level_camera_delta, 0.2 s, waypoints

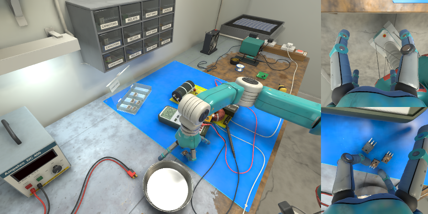R 105 526 341, 1 100 0, 35 0 -94, 25, tips 0 -19 111, 97 0 108, 0 19 111, -96 0 109. L 322 464 51, 0 100 0, -9 0 100, 126, tips 0 73 123, 73 0 123, 0 -73 123, -73 0 123. Camera 1338, 2 67 74, 100 -3 0

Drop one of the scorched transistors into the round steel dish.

R499506500500501501501t500499500i501500500m500500500r500500500 L500500500
